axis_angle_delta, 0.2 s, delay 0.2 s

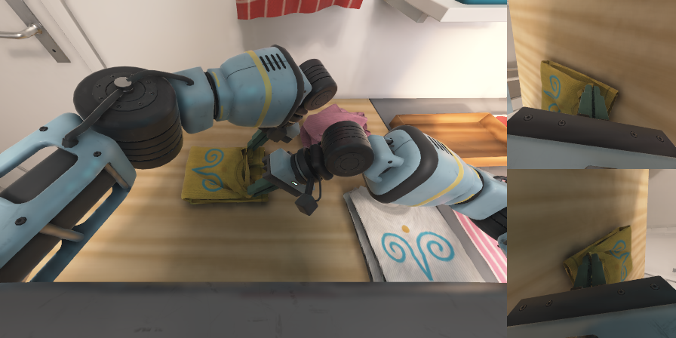R 413 -2 34, 0 71 -70, 0 70 71, 4. L 553 2 35, 0 57 -82, 1 -82 -57, 2. Base. Head 0 55. Camera 214 0 406, 57 0 -82, 0 -100 0

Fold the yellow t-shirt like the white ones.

right position: 0.0 0.0 0.0; rotation: 0.35 0.52 0.78 0.1; gripper: 1.9
left position: 0.0 -0.1 0.0; rotation: 0.99 0.04 -0.10 0.1; gripper: 1.7
base: 0.0 0.0 0.0
